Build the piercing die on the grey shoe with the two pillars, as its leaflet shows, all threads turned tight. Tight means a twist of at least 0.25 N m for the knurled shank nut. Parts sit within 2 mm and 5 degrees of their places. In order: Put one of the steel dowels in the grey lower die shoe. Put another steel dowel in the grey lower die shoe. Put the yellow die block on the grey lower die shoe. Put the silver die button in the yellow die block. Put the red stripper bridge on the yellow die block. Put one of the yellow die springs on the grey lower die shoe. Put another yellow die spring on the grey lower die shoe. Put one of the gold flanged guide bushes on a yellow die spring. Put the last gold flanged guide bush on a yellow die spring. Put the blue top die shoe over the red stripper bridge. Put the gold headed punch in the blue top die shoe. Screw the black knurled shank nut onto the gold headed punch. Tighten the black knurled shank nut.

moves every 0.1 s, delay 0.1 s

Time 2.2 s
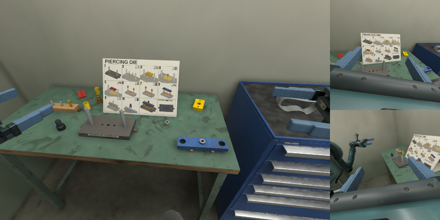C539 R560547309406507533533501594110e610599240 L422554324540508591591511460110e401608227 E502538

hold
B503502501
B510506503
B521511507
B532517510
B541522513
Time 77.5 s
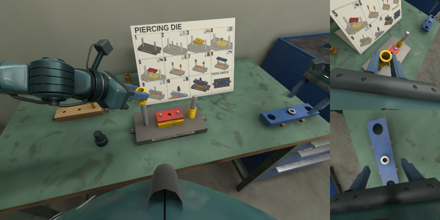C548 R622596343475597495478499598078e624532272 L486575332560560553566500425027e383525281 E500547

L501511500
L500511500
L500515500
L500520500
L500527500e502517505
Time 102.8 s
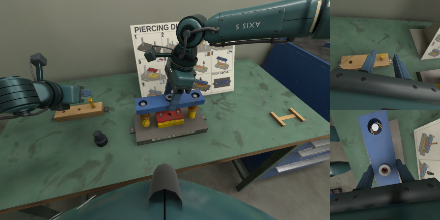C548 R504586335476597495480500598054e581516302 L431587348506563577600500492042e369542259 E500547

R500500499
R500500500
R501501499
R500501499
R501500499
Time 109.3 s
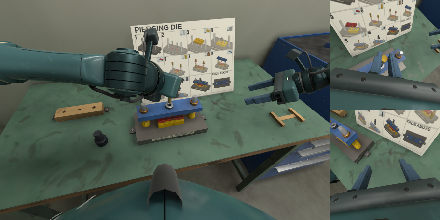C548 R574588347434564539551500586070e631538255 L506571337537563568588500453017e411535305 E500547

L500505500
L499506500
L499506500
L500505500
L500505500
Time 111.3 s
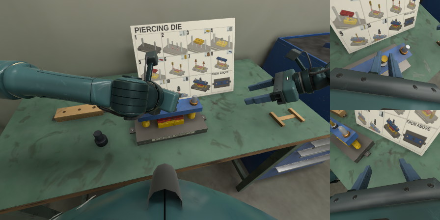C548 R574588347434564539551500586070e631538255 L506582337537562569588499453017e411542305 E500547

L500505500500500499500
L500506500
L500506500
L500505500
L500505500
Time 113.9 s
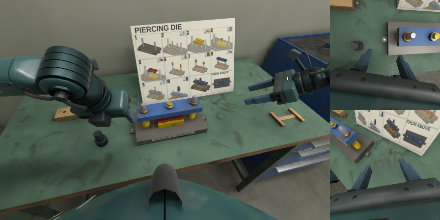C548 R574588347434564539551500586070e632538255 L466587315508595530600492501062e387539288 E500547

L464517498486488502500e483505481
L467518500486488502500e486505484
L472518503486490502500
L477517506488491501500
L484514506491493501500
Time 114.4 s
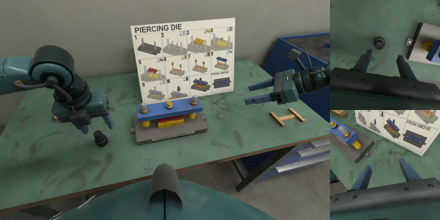C548 R574588347434564539551500586070e631538255 L450596316501600506598498521062e381541281 E500547

L491509505494495501500
L497504503496497501500
L499502502
hold
hold
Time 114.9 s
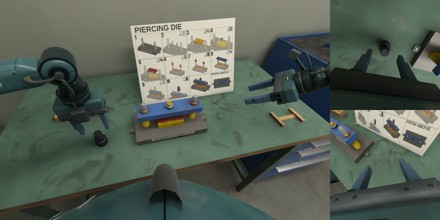C548 R574588347434564539551500586070e631538255 L447599317500600499596500526062e381542281 E500547

L500511500
L500523500
L500529499
L500528499
L500524500501500500500
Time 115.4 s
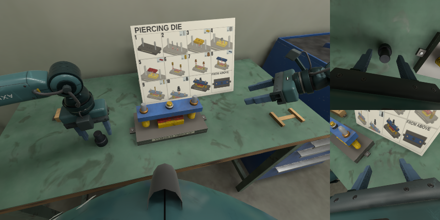C548 R574588347434564539551500586070e631538255 L447609317500600499596500526062e382547281 E500547

L500519501
L500511500
L500504500
hold
hold
L500500500500500500460
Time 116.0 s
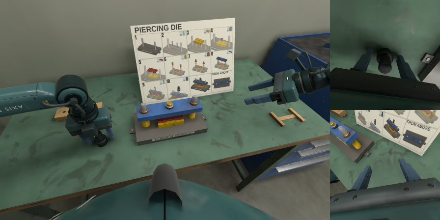C548 R574588347434564539551500586070e631538255 L447614317500600500596500526062e382549281 E500547

L500500500500500500460
L500500500500500500460
L500500500500500500460
L500500500500500500461
hold
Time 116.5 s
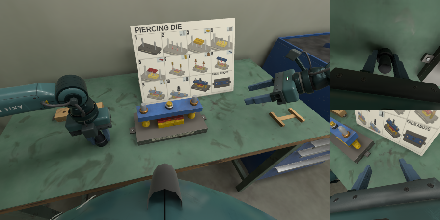C548 R574588347434564539551500586070e631538255 L447614317500600500596500526037e382549281 E500547

L500494500500499500500
L501483500500496500500
L505470502500491500500
L511461504500487500500
R500500500 L519457506500484500500e511483516
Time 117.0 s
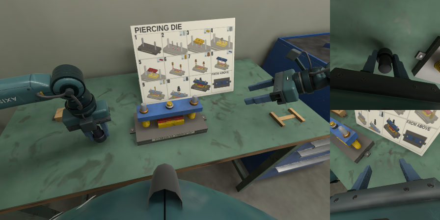C548 R574588347434564539551500586070e632538255 L449606317500600500594500535037e382547282 E500547

L526457508500482500500e519481523
Re500499499 L532460510500482500500e525482527
L537464512500482500500e531483529
Re499497500 L540470514500483500500
L543474515500483500500
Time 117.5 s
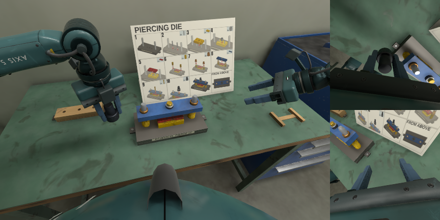C548 R574587347434564539551500586070e631538255 L466584323499600500576501565037e397536296 E500547

L546479515500483499500
L548485515500483499500
L549490516500482500500
L550496516500482500500
L546504515501483500500
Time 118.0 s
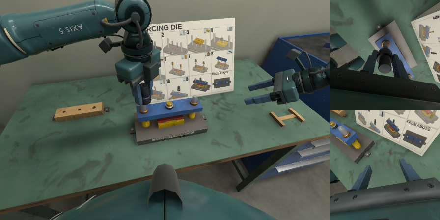C548 R574588347434564539551500586070e631537255 L492577331499600499552501585037e421531308 E500547

L541511514501484499500
L529515511501487499500
L517515507500490500500
L507512503500494500500
hold
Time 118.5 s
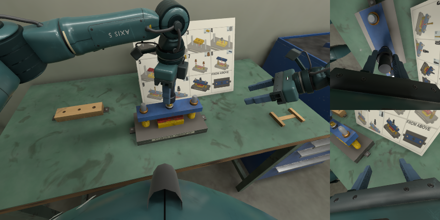C548 R574588347434564539551500586070e631537255 L506584335499600499532501595037e435533311 E500547

hold
hold
hold
L500500500
L500503499
L500505499
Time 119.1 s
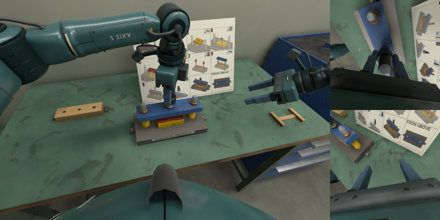C548 R574588347434564539551500586070e631537255 L506584335500600500532500595037e434534311 E500547

L500505499
L500505500
L500505500
L500506500
L500505500
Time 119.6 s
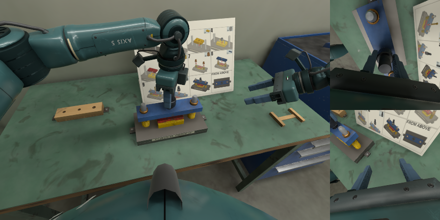C548 R574588347434564539551500586070e631537255 L506588335500600500532500595037e434535311 E500547

L500504500
hold
hold
L500499500
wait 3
L501500500500523500500
L501501500500546500500
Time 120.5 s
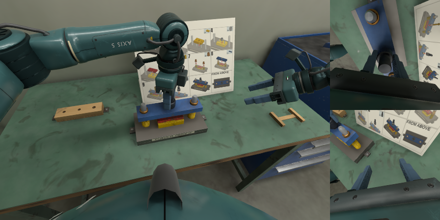C548 R574588347434564539551500586070e631537255 L505588335500600499535501594037e434536311 E500547

L501501500501556500500
L501501500500556500500
L501501500500556500500
L500501500500558500500
L500501499500557500500
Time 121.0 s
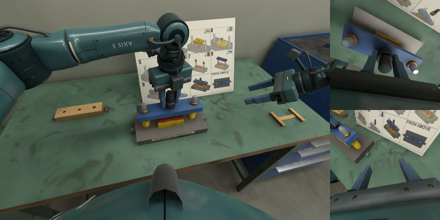C548 R574588347434564539551500586070e631537255 L506588335499600500595501531037e434537311 E500547

L500501499500557500500
L500501499500557500500
L500501499500557500500
L500501500500557500500
L499501500500557500500
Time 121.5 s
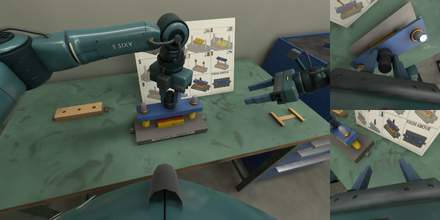C548 R574588347434564539551500586070e631537255 L506589335500600500569500427037e434537311 E500547

L499501500500557500500
L499501500500557501500
L499501500500557501500
L499501500500557500500
L499501500500558500500
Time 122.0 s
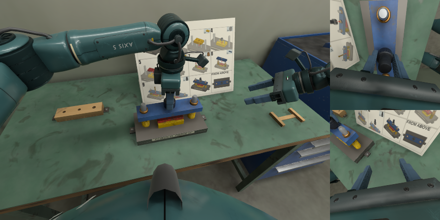C548 R574588347434564539551500586070e631537255 L506589335499600500473500404037e434538311 E500547

L499501501500557501500
L499501501500556501500
L499501501500556500500
L499501501500557500500
L500501501500557501500
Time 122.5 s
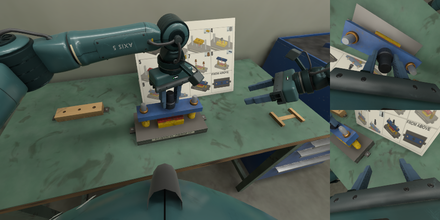C548 R574588347434564539551500586070e631537255 L506589335500600500404500472037e434538311 E500547

L500501501500557501500
L500501501500557500500
L500501501500558501500
L500502501500553501510
L500501501500534500509
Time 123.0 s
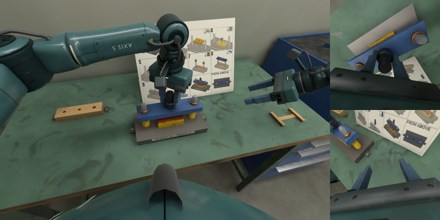C548 R574588347434564539551500586070e631537255 L505589335499600500427500568037e434538311 E500547

hold
hold
hold
hold
L500500500500477500500
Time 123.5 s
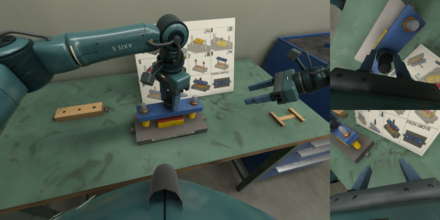C548 R574588347434564539551500586070e631537255 L505589335500600500442500581046e434539311 E500547

L500500500500454500500
L500500500500443500500
L500500500500442500500
L500500500500442500500
L500500500500442500500
